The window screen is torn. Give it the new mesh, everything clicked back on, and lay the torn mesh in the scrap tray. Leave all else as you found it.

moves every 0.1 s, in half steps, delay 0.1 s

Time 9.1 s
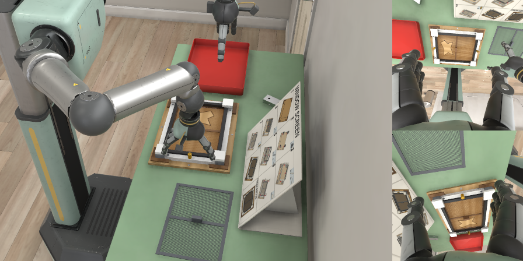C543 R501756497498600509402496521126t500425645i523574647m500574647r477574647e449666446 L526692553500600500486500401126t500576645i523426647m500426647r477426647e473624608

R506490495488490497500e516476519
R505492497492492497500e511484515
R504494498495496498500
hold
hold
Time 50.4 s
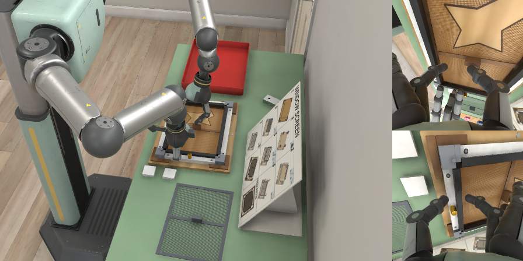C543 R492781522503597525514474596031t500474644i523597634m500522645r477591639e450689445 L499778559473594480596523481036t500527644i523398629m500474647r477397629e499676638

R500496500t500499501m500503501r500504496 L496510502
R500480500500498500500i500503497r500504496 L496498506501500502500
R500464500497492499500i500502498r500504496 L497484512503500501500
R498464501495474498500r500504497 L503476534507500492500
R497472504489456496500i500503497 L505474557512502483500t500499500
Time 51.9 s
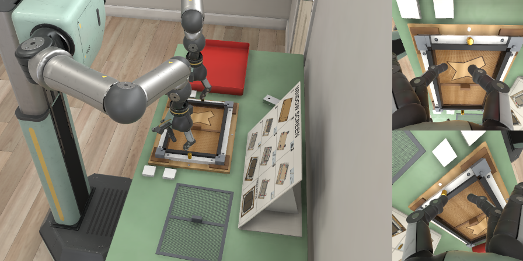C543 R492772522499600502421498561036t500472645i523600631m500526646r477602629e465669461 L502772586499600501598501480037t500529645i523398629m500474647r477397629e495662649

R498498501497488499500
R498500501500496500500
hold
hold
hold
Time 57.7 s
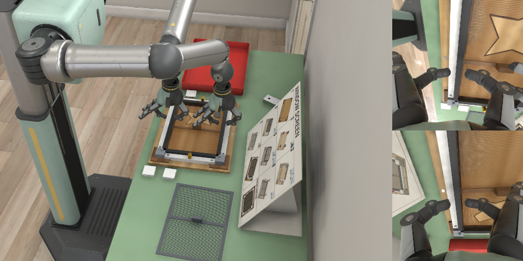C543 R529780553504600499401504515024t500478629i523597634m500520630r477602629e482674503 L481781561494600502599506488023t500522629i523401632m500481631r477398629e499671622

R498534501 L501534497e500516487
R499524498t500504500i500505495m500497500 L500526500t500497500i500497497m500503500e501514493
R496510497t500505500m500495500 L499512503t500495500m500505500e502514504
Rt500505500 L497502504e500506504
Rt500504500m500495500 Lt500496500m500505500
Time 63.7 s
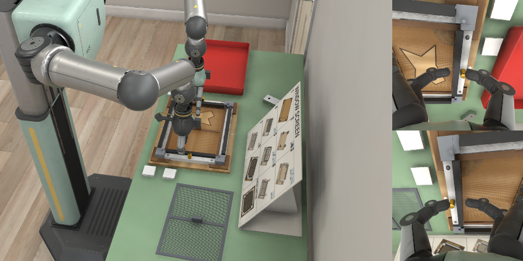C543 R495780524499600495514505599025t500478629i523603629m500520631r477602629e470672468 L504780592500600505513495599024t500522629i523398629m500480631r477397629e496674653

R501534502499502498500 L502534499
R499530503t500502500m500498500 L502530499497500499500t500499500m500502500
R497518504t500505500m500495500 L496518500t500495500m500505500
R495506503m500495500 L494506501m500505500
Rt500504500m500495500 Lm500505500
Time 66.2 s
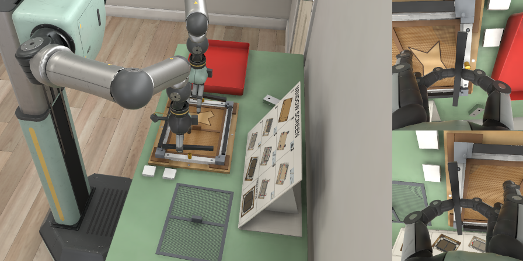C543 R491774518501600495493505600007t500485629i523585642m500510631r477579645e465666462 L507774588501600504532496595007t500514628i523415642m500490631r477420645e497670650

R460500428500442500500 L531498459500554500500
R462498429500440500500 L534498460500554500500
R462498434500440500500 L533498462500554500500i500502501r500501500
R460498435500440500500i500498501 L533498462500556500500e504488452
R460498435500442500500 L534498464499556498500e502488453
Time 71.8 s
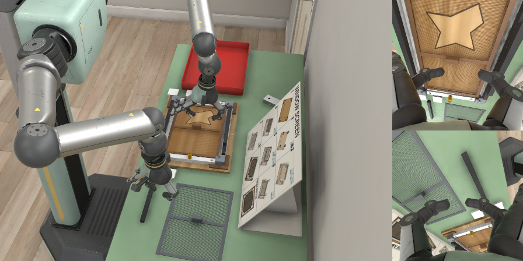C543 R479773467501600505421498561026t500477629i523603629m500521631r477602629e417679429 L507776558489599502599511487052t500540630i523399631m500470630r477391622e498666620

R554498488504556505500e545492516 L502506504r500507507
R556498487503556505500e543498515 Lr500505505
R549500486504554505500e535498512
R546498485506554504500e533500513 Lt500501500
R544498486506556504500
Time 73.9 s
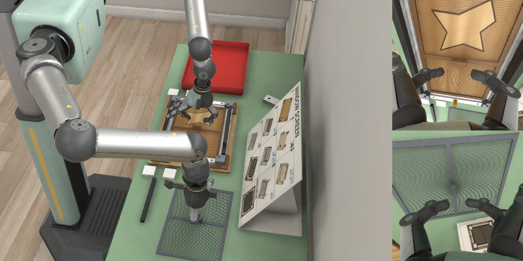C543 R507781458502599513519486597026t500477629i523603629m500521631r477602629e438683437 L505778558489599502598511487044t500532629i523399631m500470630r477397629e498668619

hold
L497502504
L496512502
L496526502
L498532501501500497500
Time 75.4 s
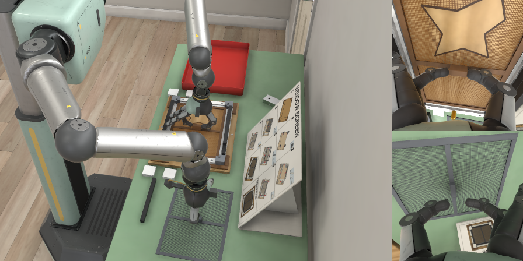C543 R507781459502599513519486597026t500477629i523603629m500521631r477602629e438683437 L505786558490599503599510487029t500524629i523400632m500478631r477398629e498673617

L497488504t500485491i500505504m500527483r500506505
L499482503i500506505m500525485r500506505
L499478503t500483491i500505503m500525486r500506505
L499464503t500482491i500503502r500507505
L499454503i500502502r500507504
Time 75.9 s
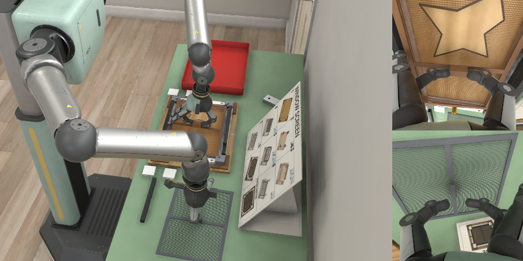C543 R508781459502599513519486597026t500477629i523603629m500521631r477602629e438683437 L505781558490599502599510487026t500524629i523410639m500480629r477407637e498670619

L498458501i500506503r500507504
L496470502t500483490i500504503r500507504
L497484504i500501501r500507504
Lr500507504
Lr500507503
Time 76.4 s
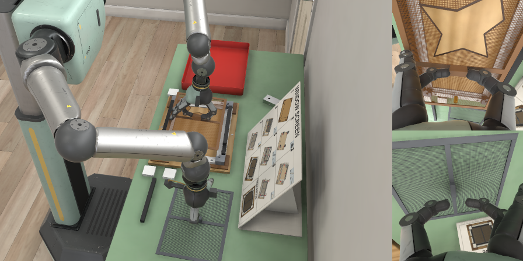C543 R507781459502599513519486597026t500477629i523603629m500521631r477602629e438683437 L505775558490599503599510487026t500524629i523414642m500480629r477417643e498666620

hold
L498498505
L501498522e500494509
L506498541e501490530
L513498565e502490550
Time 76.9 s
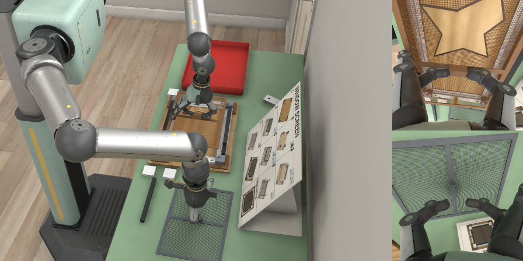C543 R507781458502599514519486597026t500477629i523603629m500521631r477602629e438683437 L506774562490599503599510487026t500524629i523413641m500480630r477421644e498665623

L515498584499500498500
L517496596
L514496600
L514496600501498497500
L517496601
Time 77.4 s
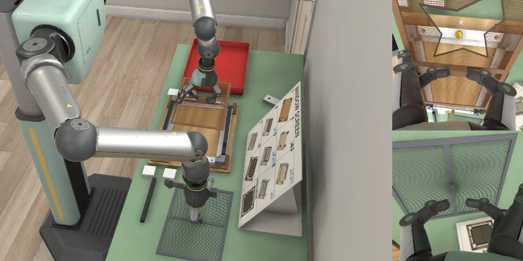C543 R508781459502599513519486597026t500477629i523603629m500521631r477602629e438683437 L510774587491600502599509487026t500524629i523413641m500480630r477421644e496662645

L518496600
L518498600e478510584
L517498602501500497500
L519498602e471518575
L520498599e468518573
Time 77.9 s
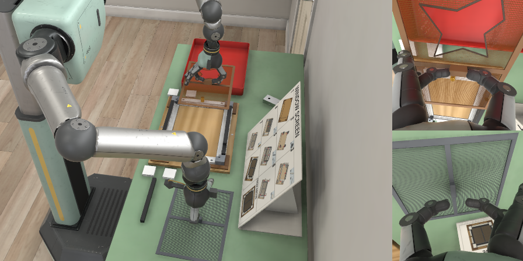C543 R508781459502599514519486597026t500477629i523603629m500521631r477602629e438683437 L515774612493600502599508487026t500524629i523413641m500480630r477421644e491663664

L518498600
L518498600501500497500
L519498597e466514554
L518498600501500497500e465522552
L517498598
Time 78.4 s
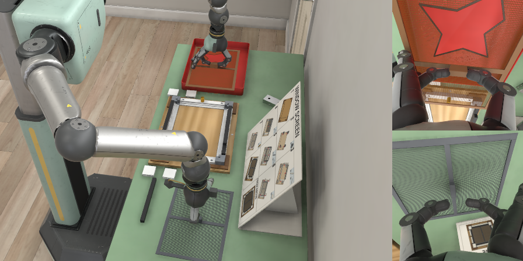C543 R507781459502599513519486597026t500477629i523603629m500521631r477602629e438683437 L521774639494600502599506487026t500524629i523413641m500480630r477421644e480667683

L517502587
L514506573
L509514547
L502520523501500497500
L499512507
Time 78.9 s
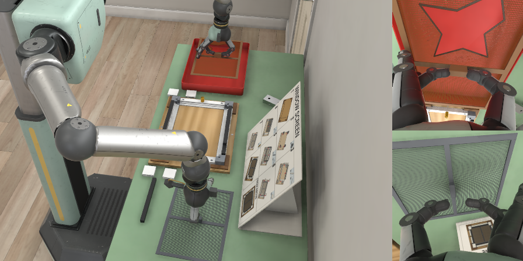C543 R508781459502599513519486597026t500477629i523603629m500521631r477602629e438683437 L525777658495600502599506487026t500524629i523413641m500480630r477421644e473671692

hold
L497498499
hold
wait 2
L499498498
L499500498
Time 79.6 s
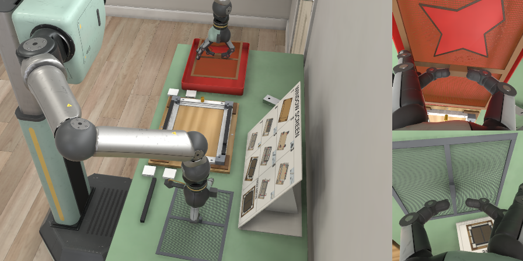C543 R508781459502599513519486597026t500477629i523603629m500521631r477602629e438683437 L525778658495600502599505487026t500524629i523413641m500480630r477421644e473671692

hold
hold
hold
L497508499498502501500
L496522500
L496536502496500502500e506530499
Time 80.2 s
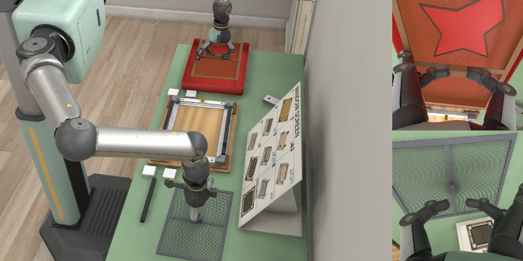C543 R507781459502599513519486597026t500477629i523603629m500521631r477602629e438683437 L525779658495600502599505486026t500524629i523413641m500480630r477421644e474672692

L496542502495500503500
L495540503495502503500
L496532500496502502500t500487493i500499499m500520491r500501501
L496520500t500495498m500508498e505522496
R497498499 L497510499t500501500i500499500m500501500r500501500e504514498
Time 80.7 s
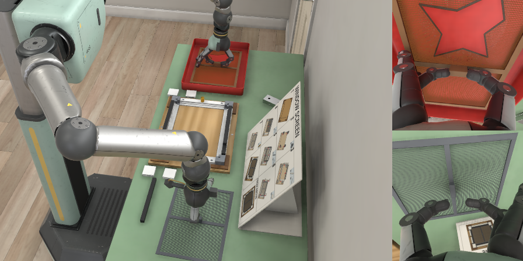C543 R508781459502599513519486597026t500477629i523603629m500521631r477602629e438682437 L524790658492600498599507485026t500524629i523414642m500480630r477421644e475679691

L498504501i500498499m500500499r500500499
Lt500501500m500500499r500499499
Lt500501500m500500499
Lt500503500i500499499m500497500r500498499
Lt500507500i500495496m500493500r500492496
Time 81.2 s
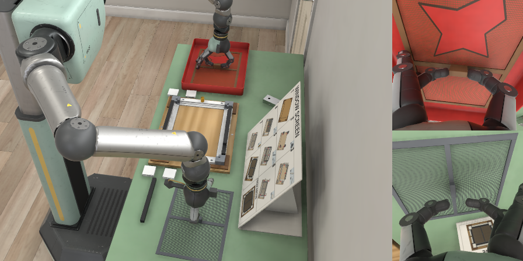C543 R507781459502599513519486597026t500477629i523603629m500521631r477602629e438682437 L524791658493600498599507485030t500526629i523412641m500478630r477421644e475680691

Lt500509501i500491493m500490500r500485492
Lt500505500i500490493m500493501r500486492
Lt500502500m500497501r500486491
R498500501 L498496501i500488490r500490492
R499514498 L498478501t500499500i500492494m500501500
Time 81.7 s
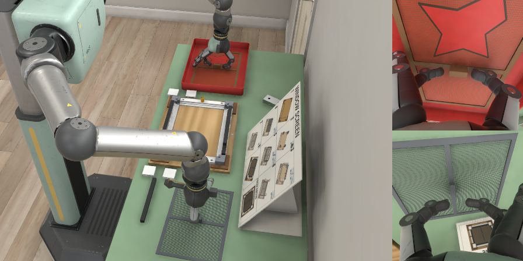C543 R507781459502599513519486597026t500477629i523603629m500521631r477602629e438683437 L524791658493600498599507485045t500532629i523404635m500469631r477402633e475680691

R498530496 L498458501t500501500i500493494m500502500r500495496
R498538496 L497434499t500497500m500505500
R499538498t500502500m500498500 L497418493t500494500m500505500
R497526499t500505500m500495500 L497424466499500498500t500493500m500505500
R497514499m500495500 L496444435501500497500m500505500
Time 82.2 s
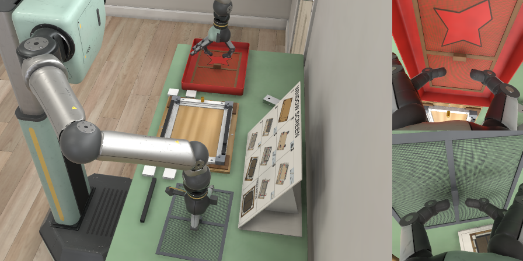C543 R508790458502599513519487597023t500479629i523603629m500520631r477602629e440686438 L524774655494600498599506485036t500528629i523398629m500474631r477397629e472673694

Rt500504500m500495500 L498468412503500496500t500496500m500505500e535478461
Rt500503500m500495500 L499490403504498494500
Rt500503500m500495500 L498498410502498495500t500497500
Rt500503500m500495500 L497498424500500496500t500501499m500502499
R496496502498500501500t500504500m500495500 L498498444501500497500t500499499i500501501m500505498r500503502
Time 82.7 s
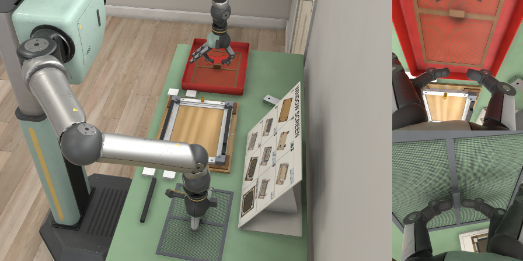C543 R508791458502599513519486597011t500483629i523603629m500512631r477602629e440687438 L524770631498600500599502486027t500524629i523397629m500479631r477397629e481671683

Rt500504500m500494500 L497498461501500497500t500499500i500500499m500499500r500501500
Rt500500499m500498498 L498498481t500498500m500499500r500499500
Rt500502497i500497503m500495496r500497503
R498494501t500504496i500494505m500492494r500494505e504492505 Li500496496
R498488501i500494505r500494505 L498500501i500496496
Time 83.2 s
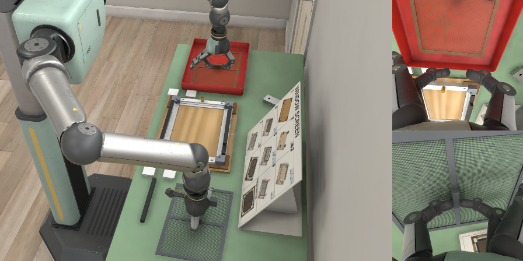C543 R508791458502599513519487597009t500484629i523602630m500510631r477602630e440687438 L524770626499600501599501486026t500523629i523401632m500480630r477397629e483670680

R499472503t500505498i500494505m500492496r500494505 Li500496496
R496458502i500494505r500494505 Li500496496
R498444501i500494505r500493505 Li500496496
R498436501i500493505r500493505 Li500496496
R498444501r500494504
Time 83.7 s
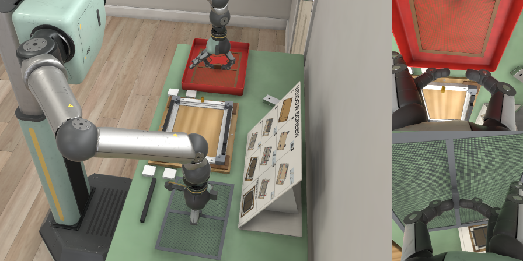C543 R508781458502599513519487597007t500485629i523593637m500510630r477592638e438683437 L524770626499600501599501486026t500523629i523401632m500479630r477397629e483671680

R496460502r500494504
R498478501i500498501
Ri500498501 Li500496496
Ri500497501
Ri500496502
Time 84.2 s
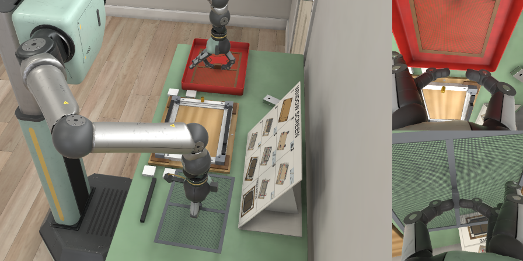C543 R508774458502599513519487597007t500485629i523586641m500510630r477585642e437680436 L524770626499600501599501486026t500523629i523401633m500479630r477397629e483671680

R497496504i500496502 Li500496496
R497484512i500495503
R497474526
R496480553498498501500e519486511 Li500496496
R496490580499498503500e531476519
R496494595499500503500e541482527
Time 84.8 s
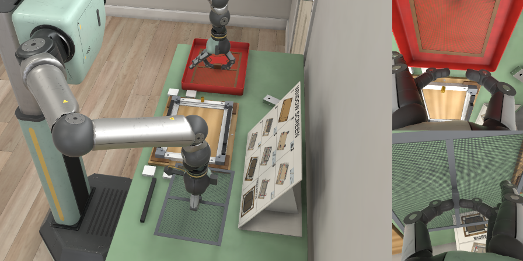C543 R507770466501599512518488598007t500485629i523581644m500510630r477585642e440676438 L524770626499600501599501486026t500523629i523402633m500479630r477397629e483670680

R495494602499500503500e545492530
R493496603499500503500 Li500496496
R492498601499500503500
R492498601
R494498600501500502500e553496548
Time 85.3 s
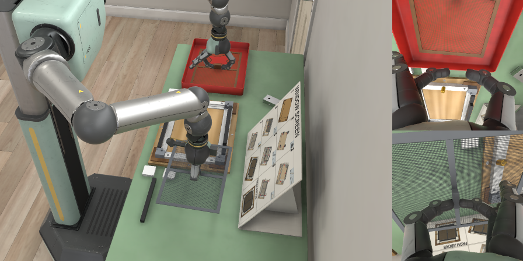C543 R507770494499599511519489598007t500485629i523581644m500510630r477585642e452676446 L524770626499600501599501486026t500523629i523402633m500479630r477397629e483670680

R494498600500498504500e558480557 Li500496496
R495496597e556480562
R495498597499500503500
R496498599499500503500
R494498596499498503500 Li500496496
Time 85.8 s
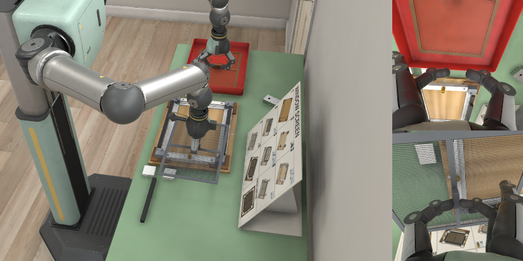C543 R506770519496599510518491598007t500485629i523581644m500510630r477585642e464673459 L524770626499600501599501486026t500523629i523402633m500479630r477397629e483671680

R494498600501498502500
R495498597501498502500e543502577
R496498595499498503500
R496502586
R496510571501500502500 Li500496496
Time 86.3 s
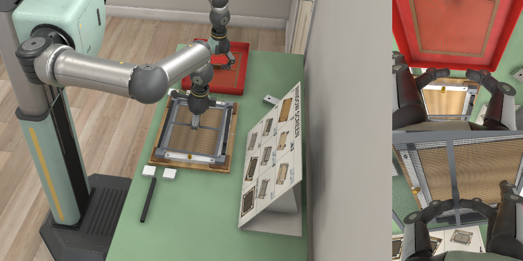C543 R506770546493599509517492598007t500485629i523581644m500510630r477585642e476673479 L524770626499600501599501486026t500523629i523403634m500479630r477397629e483670680

R496518544
R498522519
R497514504
Li500496497
R497498499
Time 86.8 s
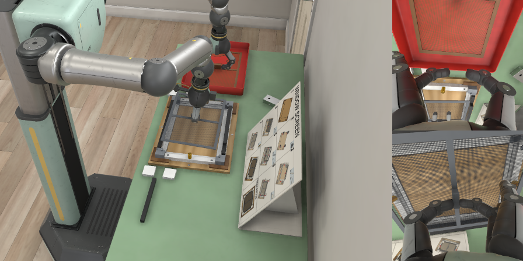C543 R506774557492599509517492598007t500485629i523581644m500510630r477585642e480677489 L524770626499600501599501486026t500523629i523403634m500479630r477397629e483670680

hold
Li500496496
hold
R497500495 Li500496497
hold
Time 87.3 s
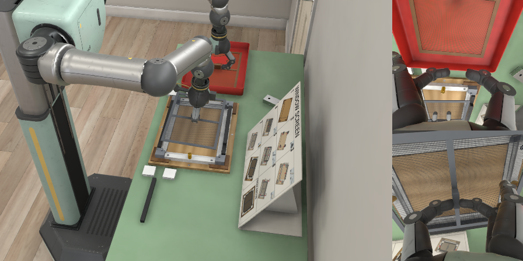C543 R506774557492599510517492598007t500485629i523581644m500510630r477585642e480678489 L524770626499600501599501486026t500523629i523401632m500479630r477397629e483670680

R497498495
hold
hold
hold
R500522500502498499500
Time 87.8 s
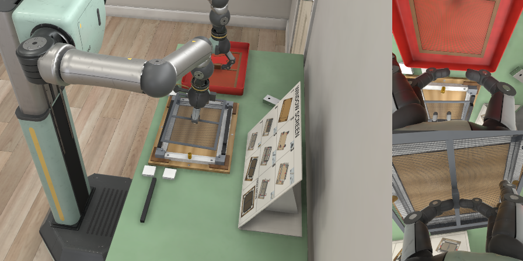C543 R506774557492599510517492598007t500485629i523581644m500510630r477585642e479678488 L524770626499600501599501486026t500523629i523397629m500479630r477397629e483670680

R503544501504496498500
R500540500
R500520500502498499500
R502508499
R504504498
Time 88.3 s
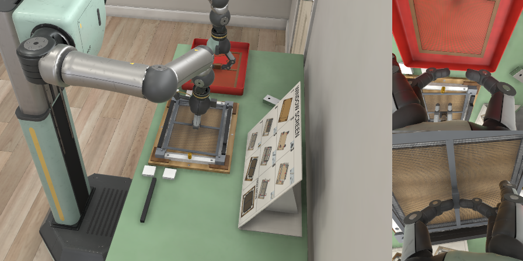C543 R507782557493599511515490598007t500485629i523581644m500510630r477585642e480683489 L524770626499600501599501486026t500523629i523397629m500479630r477397629e483670680

R501504497501500497500
R497506499499500494500
R496510497499500494500
R495510498500500496500e503500501
R495510498500502496500
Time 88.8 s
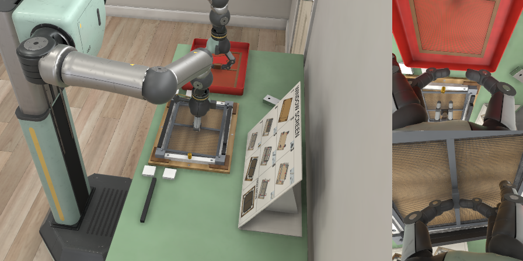C543 R507785557496599511514490598007t500485629i523581644m500510630r477585642e480684489 L524770626499600501599501486026t500523629i523397629m500479630r477397629e483670680

R496510500t500504498m500495498
R496512500t500501500m500498500
R496512500t500500501m500500501
Rt500499501m500500501
Rt500498501m500501500
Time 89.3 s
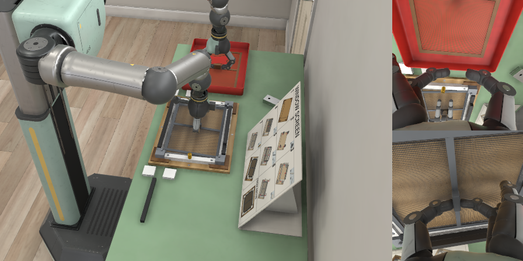C543 R507786557498599511515490598009t500485628i523581644m500511630r477585642e480684489 L524770626499600501599501486026t500523629i523397629m500479630r477397629e483670680

Rt500498500
Rt500496500m500503499
Rt500492500i500505497m500509499r500506496
Rt500493500i500510494m500510500r500510494
Rt500496500i500517488m500507500r500513491
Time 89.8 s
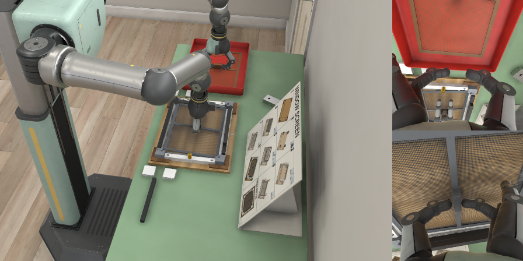C543 R507787557498599511515489598022t500478629i523585642m500518630r477589640e480684488 L524770626499600501599501486026t500523629i523397629m500479630r477397629e483670680

R497500499i500518487m500503501r500512491
R496496497500500500500
R495486498506500504500i500506495
R493480499510502506500r500503497
R495486498
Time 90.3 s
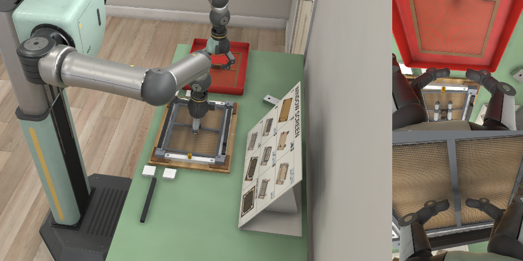C543 R506785557495599515516486598027t500477628i523602630m500521631r477600631e479684486 L524770626499600501599501486026t500523629i523397629m500479630r477397629e483670680

Rr500503497
hold
Rt500503501m500497500r500503497
Rt500505500m500495500r500503497
Rm500495500
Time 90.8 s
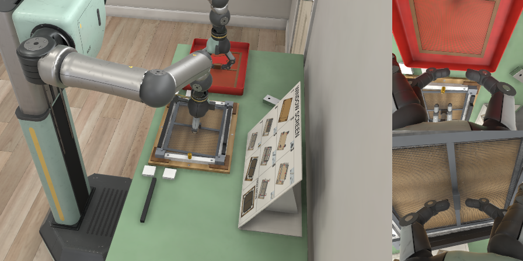C543 R506784557495599515516486598025t500478629i523602629m500520631r477599632e479684486 L524770626499600501599501486026t500523629i523397629m500479630r477397629e483670680

Rt500504500m500495500
Rt500503500m500495500
Rt500503500m500495500
Rt500503500m500495500
Rt500504500m500495500
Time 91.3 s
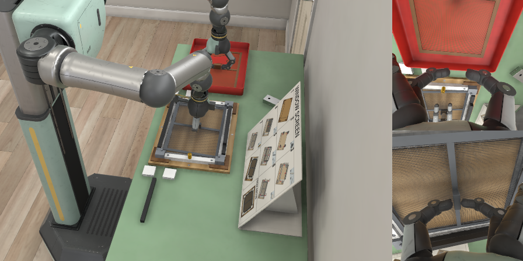C543 R506784557495599515516486598012t500483629i523602629m500513631r477599632e479684486 L524770626499600501599501486026t500523629i523397629m500479630r477397629e483670680

Rt500504500m500495500
Rt500500499m500498499
Rt500501498i500498502m500495497r500502498
Rt500503497i500494505m500493495r500499501
Rt500505497m500492495r500495504
Rt500506497i500494505r500494505
Ri500494505m500492496r500494505
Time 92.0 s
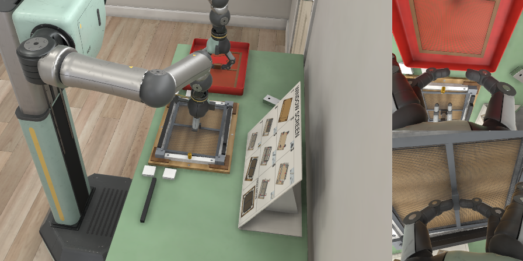C543 R506784557495599515516486598008t500484629i523598633m500510630r477597634e479684486 L524770626499600501599501486026t500523629i523397629m500479630r477397629e483670680

Ri500493505r500495504
Ri500493505
hold
Ri500495503r500498501
R498498496501498502500
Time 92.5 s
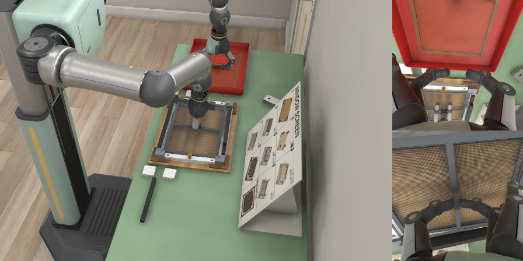C543 R506784557495599515516486598007t500485629i523589640m500510630r477589640e479684486 L524770626499600501599501486026t500523629i523397629m500479630r477397629e483670680

R499496494
R502498495i500496502
R503498496
hold
Ri500497502
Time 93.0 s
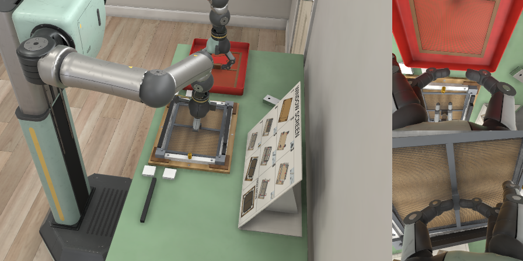C543 R506784557493599515515486598007t500485629i523584643m500510630r477584643e479684485 L524770626499600501599501486026t500523629i523397629m500479630r477397629e483670680

hold
hold
R498502501499500498500i500500499
R498506501496500497500
R496508502496500495500
R496506502497500495500t500504498i500499501m500494497r500504498
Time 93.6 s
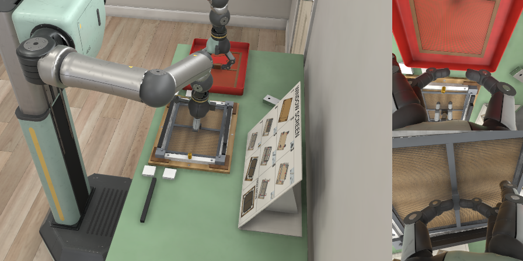C543 R506785557495599514515487598007t500485629i523581643m500510630r477584643e479684487 L524770626499600501599501486026t500523629i523397629m500479630r477397629e483670680

R497504499498500496500t500501499i500499501m500498499r500501499
R496504497t500499500i500499501m500501500r500499500
Rr500499501
Rt500499500r500497502
R497498499t500499500m500501500
